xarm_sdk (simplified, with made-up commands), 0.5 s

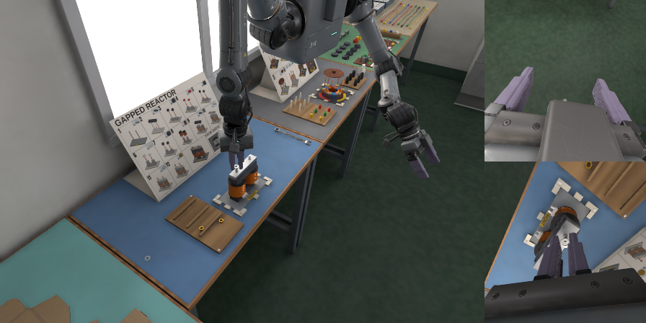R 136 -505 152, 0 0 -100, -60 -80 0, 14. L 563 0 64, 71 0 -71, 0 -100 0, 94. Base. Camera 647 -1016 799, -52 54 -66, 73 68 -1
right.set_servo_cartesian([136.2, -504.7, 152.5, -180.0, 0.0, -36.9])
right.set_gripper_position(131)
left.set_servo_cartesian([562.9, -0.3, 63.8, -179.7, -44.9, -0.1])
left.set_gripper_position(850)
base.move(0.0, 0.0, 0.0)

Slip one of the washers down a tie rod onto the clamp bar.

right.set_servo_cartesian([137.3, -505.6, 141.9, -180.0, 0.0, -36.9])
right.set_gripper_position(112)
left.set_servo_cartesian([562.9, -0.3, 63.9, -179.7, -44.9, -0.1])
